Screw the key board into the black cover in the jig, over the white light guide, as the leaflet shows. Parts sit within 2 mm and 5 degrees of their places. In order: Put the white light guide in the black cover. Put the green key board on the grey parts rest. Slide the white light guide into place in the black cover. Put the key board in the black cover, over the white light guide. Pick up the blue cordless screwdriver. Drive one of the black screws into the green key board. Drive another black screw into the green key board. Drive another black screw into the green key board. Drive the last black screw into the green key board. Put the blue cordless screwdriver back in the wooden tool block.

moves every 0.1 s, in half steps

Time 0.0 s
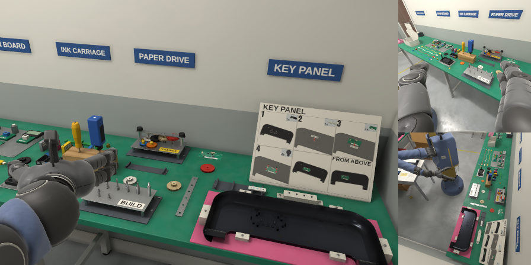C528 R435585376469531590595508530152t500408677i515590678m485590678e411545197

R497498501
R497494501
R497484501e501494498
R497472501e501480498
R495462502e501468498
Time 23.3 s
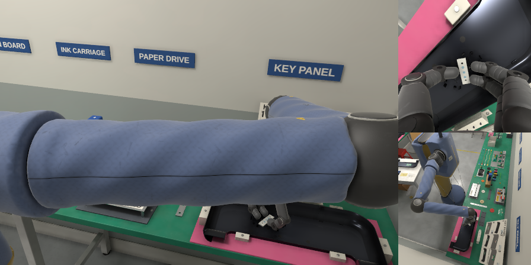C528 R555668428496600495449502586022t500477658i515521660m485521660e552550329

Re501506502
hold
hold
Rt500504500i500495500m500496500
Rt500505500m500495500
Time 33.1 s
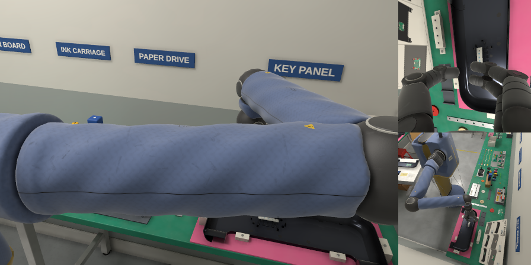C528 R554644439531593521461532414020t500478659i515520660m485520660e551548319

R465484565541520478500e501504502
R460492575542522486500e502500523
R457496589539528500500
R453498601534532515500
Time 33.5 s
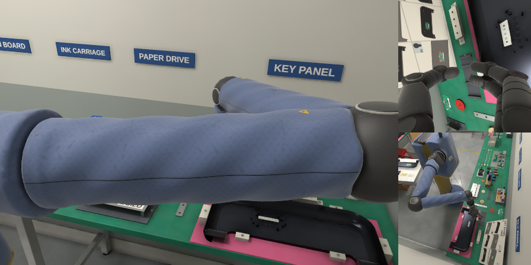C528 R546642456542583538449556435020t500478659i515520660m485520660e552546326

R451498608530534523500
R453498608528534523500
R453498608527534526500e493480593
R453498606525534527500
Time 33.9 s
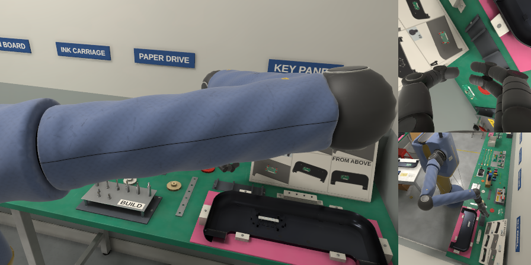C528 R537643479538582543426555462020t500478659i515520660m485520660e551540347

R452496608523534527500
R452496610520536529500
R456496604507534529500
R461496594488530530500e460476631
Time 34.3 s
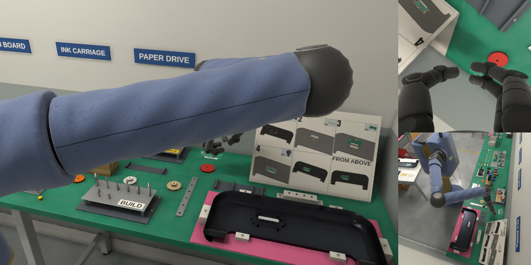C528 R527643502531585541409539487020t500478659i515520660m485520660e547538370

R467498581474526527500e450486643
R470502573466524524500
R473514564465522520500
R473522564463520516500
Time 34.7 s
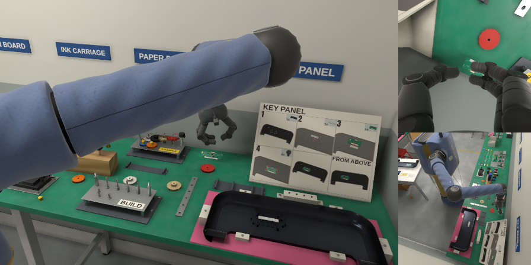C528 R522645517520597515402521496020t500478659i515520660m485520660e534535400

R476534554470518511500e417514637
R479548540479516508500e427504605
R489546521488512502500e445498570
R495534508e470508539
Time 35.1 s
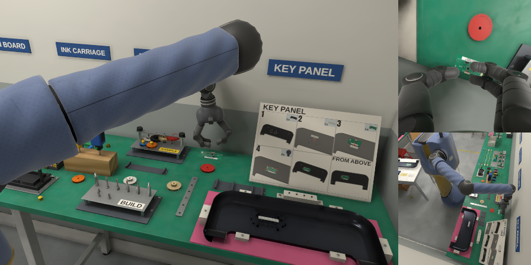C528 R518655524515599499401515504020t500478659i515520660m485520660e520535422

R498518501e492512512
R500510496502500499500
R499504498
hold
